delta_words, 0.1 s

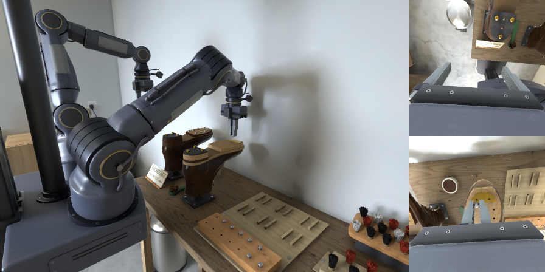R 123 236 900, 0 100 0, 62 0 -78, 10. L -270 133 978, 0 100 0, 63 0 -78, 110. Base. Camera 473, 0 27 96, 100 0 0

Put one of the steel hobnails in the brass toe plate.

R down 5 tipaway 0 close 10 L right 0 B500500500
